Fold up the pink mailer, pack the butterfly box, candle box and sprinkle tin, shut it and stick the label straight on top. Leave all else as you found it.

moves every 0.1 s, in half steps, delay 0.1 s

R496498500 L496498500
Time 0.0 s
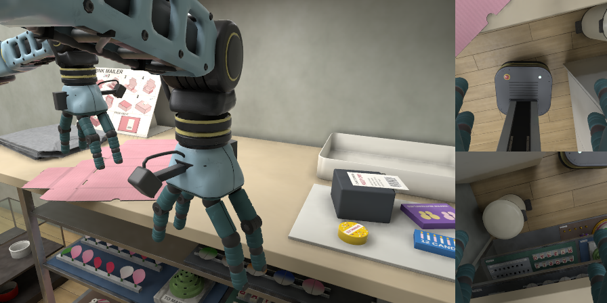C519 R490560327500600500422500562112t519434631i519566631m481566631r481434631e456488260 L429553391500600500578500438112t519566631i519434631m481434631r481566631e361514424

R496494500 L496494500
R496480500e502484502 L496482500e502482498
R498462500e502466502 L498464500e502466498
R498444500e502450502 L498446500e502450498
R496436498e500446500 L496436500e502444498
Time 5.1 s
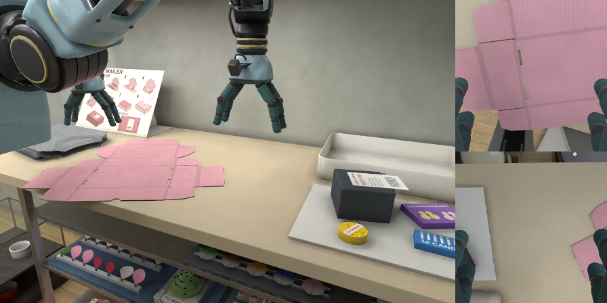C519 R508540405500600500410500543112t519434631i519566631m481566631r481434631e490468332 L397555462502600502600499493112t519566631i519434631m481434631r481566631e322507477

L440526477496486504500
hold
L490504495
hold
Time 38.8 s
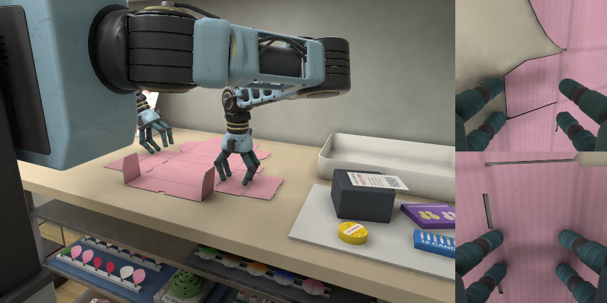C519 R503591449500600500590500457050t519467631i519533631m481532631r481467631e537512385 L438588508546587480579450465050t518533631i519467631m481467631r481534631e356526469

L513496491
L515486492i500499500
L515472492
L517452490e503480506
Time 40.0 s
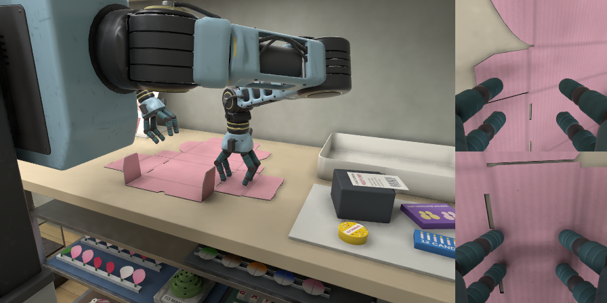C519 R504591449500600500590500457050t519467632i519533631m481532631r481467631e537512385 L442578506546587480579450465051t518533631i519466631m481467631r481534631e357522470

L481564506
Rt500498499 L507546495
L524524486
L532502483
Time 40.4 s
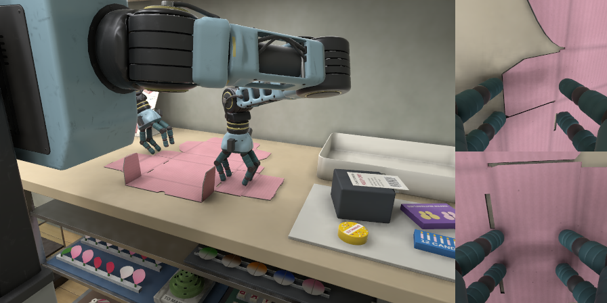C519 R503591450500600500590500457049t519468631i519533631m481532631r481467631e537512385 L438587508546586480579450466051t518533631i519466631m481467631r481534631e356526469

L534490482
Rt500501500 L534470482
L536450482i500501500
L545436477m500502500
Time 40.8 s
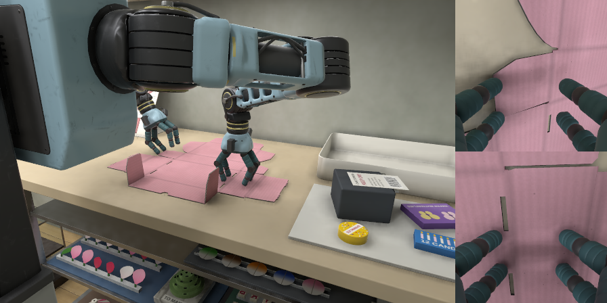C519 R503591450500600500590500457051t519466631i519533631m481532631r481468631e537512385 L444585505546587480579450465051t518533631i519466631m481465631r481534631e359526469

L560436470
L574454464497500494500
L583474461493500487500
L581504461490500479500
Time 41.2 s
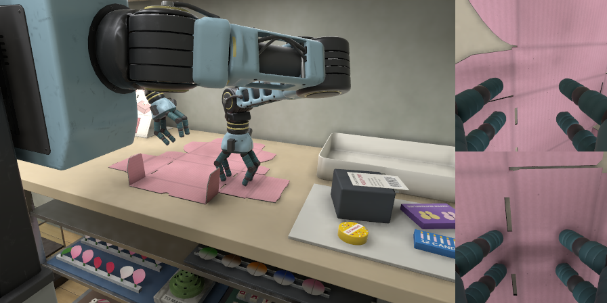C519 R503591449500600500590500457050t519467631i519533631m481532631r481467631e537512385 L455576501547586480579449466051t518533631i519466631m481467631r481534631e363523471

L572526466487498470500
L553546474487498468500
Rr500499501 L536554482487498470500
Ri500500501 L519542490492500479500
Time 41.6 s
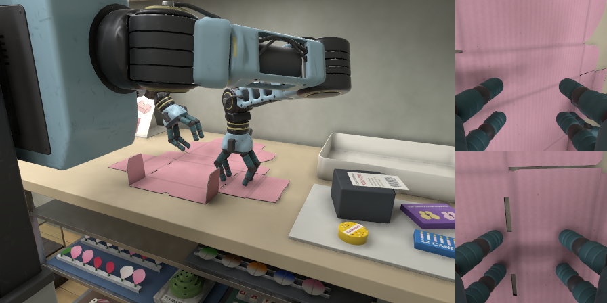C519 R504591449500600500590500457050t519467631i519533631m481532631r481467631e537512385 L467580495560576474570435470051t518533631i519467631m481467631r481534631e369528470

L507518493
L501484494502500500500
L495454491505500511500
R498494498r500499500 L487420487510500521500
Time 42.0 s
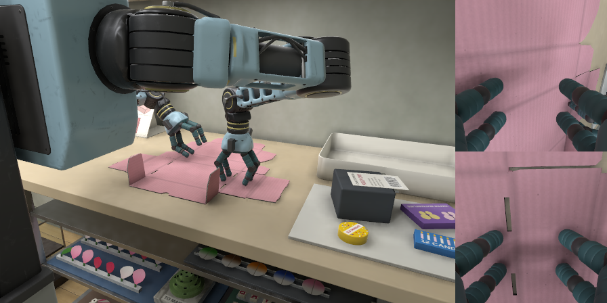C519 R504591449500600500590500457050t519467631i519533631m481532631r481467632e537512385 L469583494564572472566430472051t518533631i519467631m481467631r481534631e370532468

R498486500 L474404481515500532500
R500468500i500500499 L439426471519500544500
R504452502502500502500r500500499 L403462463524500555500
R517448514507500513500 L376498456527500563500
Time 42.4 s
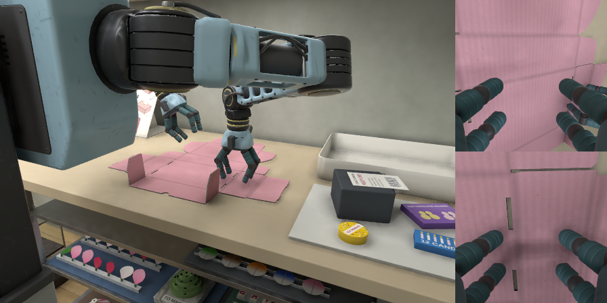C519 R504588450500600500590500457050t519467631i519533631m481532631r481466632e537511385 L463570491549585479578447466050t518533631i519467631m481467631r481534631e366523471

R531454532510500523500 L364516453527500565500e453452503
R547470549514498534500 L368530455525500563500e462464500
R560480559518498538500 L382542461524500557500e474476499
R565484565522498543500 L414566473518500542500
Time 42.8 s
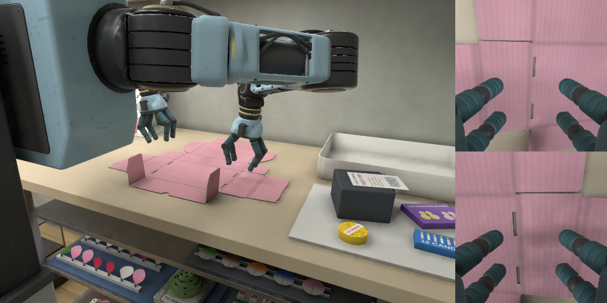C519 R509581456486599505590515458050t519467631i519533631m481532631r481466631e539510381 L440573484516599494591483461050t518533631i519467631m481467631r481534631e357514472

R565490565522498543500 L448586482509502525500
R556504562522498541500 L475590491503500512500
R544520555518500534500 L490576495
R526522535514500524500 L496548498
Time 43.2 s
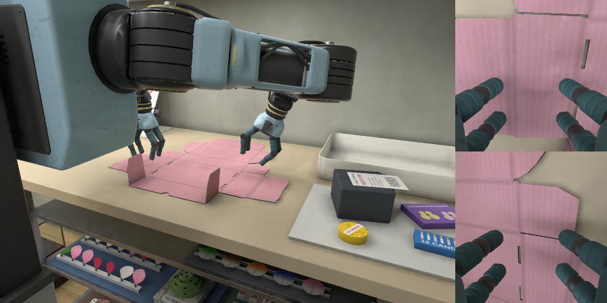C519 R518580466465592515584538462050t519467631i519533631m481533631r481466631e538514382 L432585481501600500592499460050t518533631i519467631m481467631r481534631e356516471

R512514517
hold
hold
hold
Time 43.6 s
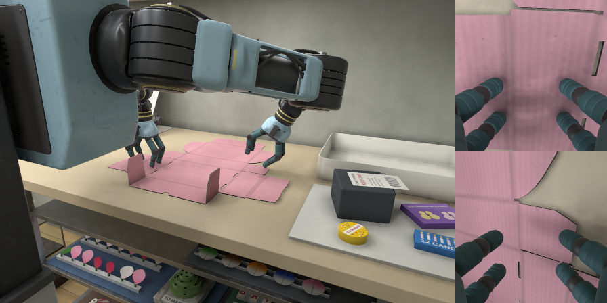C519 R521583471455587520580549465050t519467631i519533631m481533631r481466631e535518385 L431591481501600500592499461050t518533631i519467631m481467631r481534631e357518471

hold
R500502500500500500500 L500506500
R500506502500500502500 L498510498
L498510498
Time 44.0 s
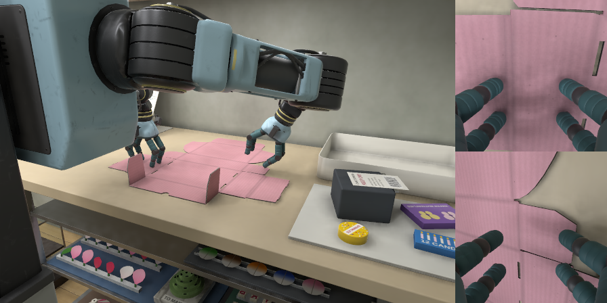C519 R521583471455587520580549465050t519467631i519533631m481533631r481466631e535518385 L431591481501600500592499461051t518533631i519467631m481467631r481534631e357519471

hold
R498500502 Lr500499500
Li500501500
hold
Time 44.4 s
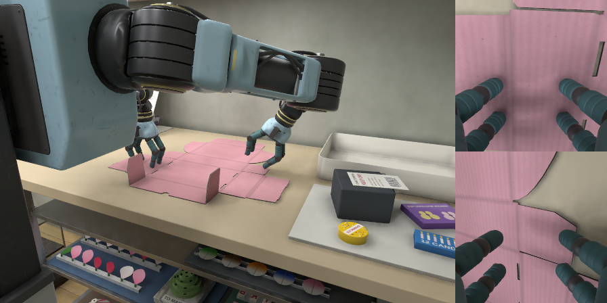C519 R521584471454587520579550465050t519467631i519533631m481533631r481466631e535519386 L431591481501600500592500461051t518533631i519466631m481467631r481533631e357519471

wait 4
R498498500 Lm500500501
hold
Li500502501
Lr500499500
Li500502500
hold
R507502495
R520510484502502500500 Lr500498500
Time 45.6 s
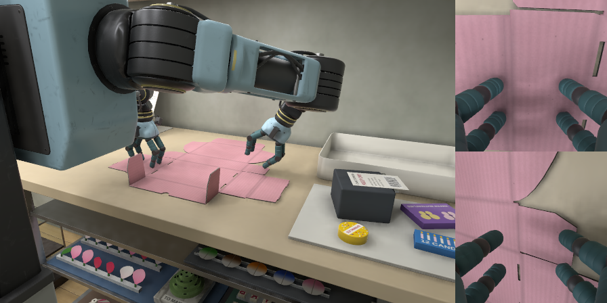C519 R521584471454587520579550465050t519467631i519533631m481533631r481466631e535519387 L431591481500600500592500461050t518533631i519467631m481467631r481533631e357519471

R524518481502504500500
R514526485
R498524496 Lt501500499
R490518503
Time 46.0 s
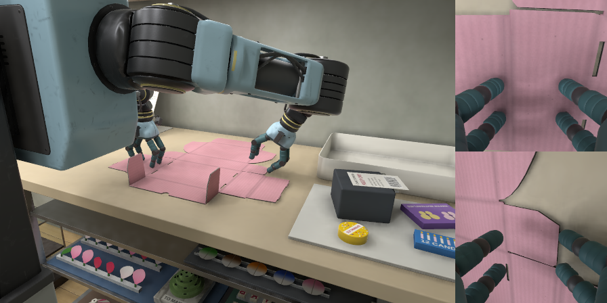C519 R525587469454586521578550464050t519467631i519533631m481533631r481466631e536520384 L432591481500600500592500461049t518533631i519467631m481467631r481533631e357519471

R485506504 Lm500501500
R485498504 Lt500500501
R483490506i500500501m500501501 Lt499500501
R485478506
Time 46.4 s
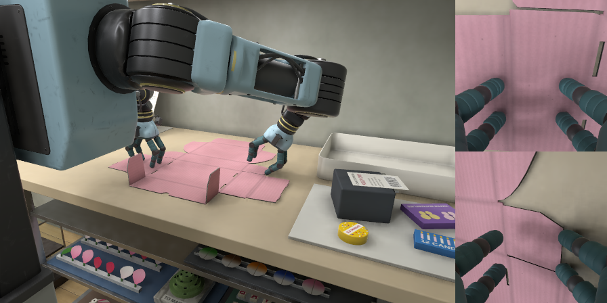C519 R523588470455587521579550464050t519467631i519533630m481532631r481466631e535521385 L431591481500600500592500461049t519533631i519468631m481467631r481533631e357519471

R483462506
R479446508
R468436513
R454432519m500496499 Li500501500
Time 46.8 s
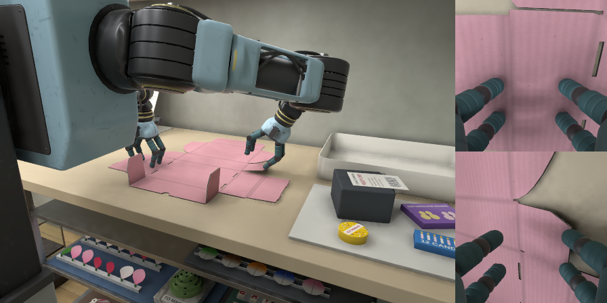C519 R521583471455587521579550463053t519467631i519536632m481536632r481466631e536519385 L432591481500600500592500461049t519533631i519467631m481466631r481533631e357519471

R462450514i500495499m500494499
R492486501i500494499 Lt500501500m500502500
R524524484i500493499m500493499 Lr500500499
R549548475i500498500m500493500
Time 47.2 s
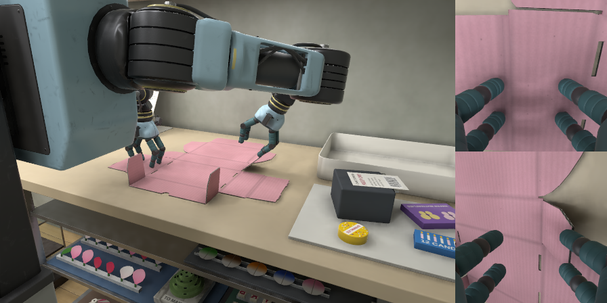C519 R517575472455587521579549464050t519467631i519533631m481535631r481466631e536515385 L431591481500600500592500461049t518533631i519468631m481466631r481532631e357519471

R547560477i500501500m500497500 Li500500501
R530566485m500501500 Li500499501m500502501r500501501
R502558496 Li500499500r500501501
R481536506
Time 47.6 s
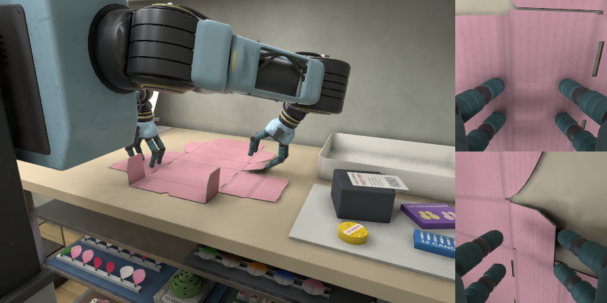C519 R524585469454586521578550464050t519467631i519532631m481531631r481466631e536519384 L431591481500600501592500461049t518533631i519468631m481466631r481533631e357519471

R470512513
R464498514 Li500499500
R464480516
R466458514e501478510
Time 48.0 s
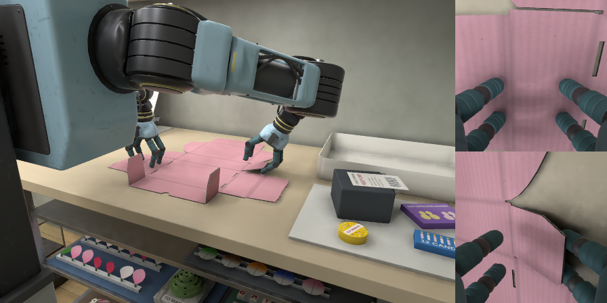C519 R519588471454587521578550464050t519467631i519533631m481532631r481466631e534521386 L431591481500600500592500461050t518533631i519467631m481467631r481533631e357519471

R460440518
R447434522 Lm500503500
R430444531502500502500m500500501 Lr500501500
R417462537503500508500m500500501
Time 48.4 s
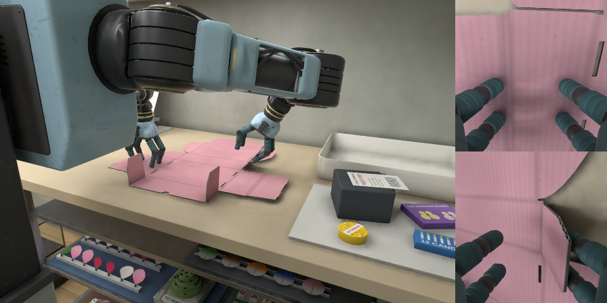C519 R512579474455587521579550464051t519467631i519534631m481533631r481466631e535517387 L431591481500600500592500461050t518533631i519467631m481467631r481533631e357519471

R415490539508500517500
R420516535511500525500
R434538529515500530500m500498500
R451552521515500532500
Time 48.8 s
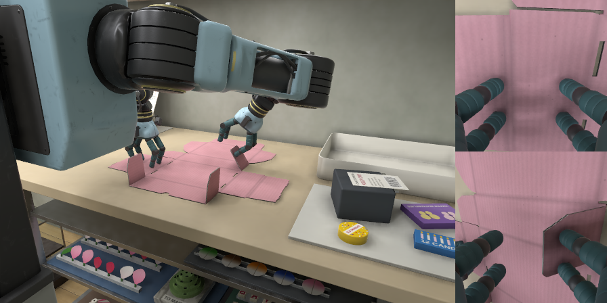C519 R498577481446581525573559466051t519467631i519534631m481535632r481466631e532518391 L431591481500600500592500461050t518533631i519467631m481467631r481533631e357519471

R471550511513500526500m500497499
hold
R494502499504500504500
R494470495497500494500
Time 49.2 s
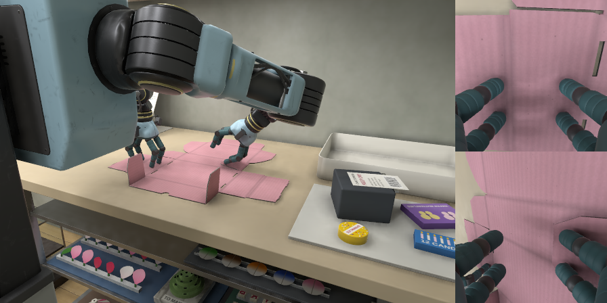C519 R493584483436571530565570470050t519467631i519533631m481532631r481466631e528526392 L431591481500600500592500461050t518533631i519467631m481467631r481533631e357519471

R497438490492500483500m500501500 L498504498
R500408478487500472500 L498500498
R509412453482500462500 L498486500t501499500
R525444418477500451500 L500464500
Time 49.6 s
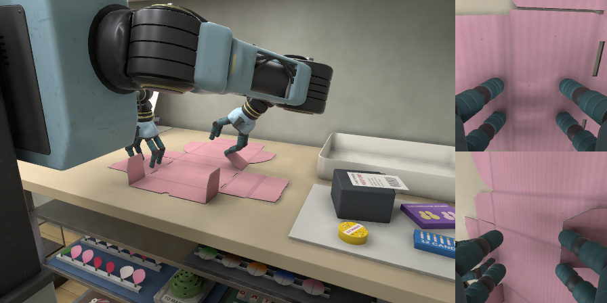C519 R493574481444579526572562467050t519467631i519533631m481532631r481466631e531521392 L431591481500600500592500461050t518533631i519467631m481467631r481533631e357519471

R540482388472500443500e535428456 L503450510497502492500m500501500
R553508369471500438500 L509450527494502483500t499500500m500499500
R555522367471500438500 L517462550487502472500m500498500
R552534375470500440500 L520474571484500464500
